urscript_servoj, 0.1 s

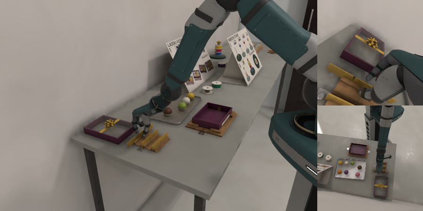R joints 42 43 113 -16 11, 495 -367 25, 13 4 -99, 63 -78 5, 11, tips 15 29 125, 15 65 126, 6 44 75. Torso joints 643. Base. Camera 571 464 548, -16 -88 -44, -98 20 -3
servoj([0.7379, 0.7456, 1.9652, -0.2777, 0.1957])
rq_move(227)
set_thumb([0.015, 0.029, 0.125])
set_index([0.015, 0.065, 0.126])
set_middle([0.006, 0.044, 0.075])
set_torso([0.643])
set_base([0.000, 0.000, 0.0000])

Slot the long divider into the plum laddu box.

servoj([0.7387, 0.7463, 1.9651, -0.2788, 0.1951])
rq_move(241)
set_thumb([0.015, 0.035, 0.125])
set_index([0.015, 0.060, 0.126])
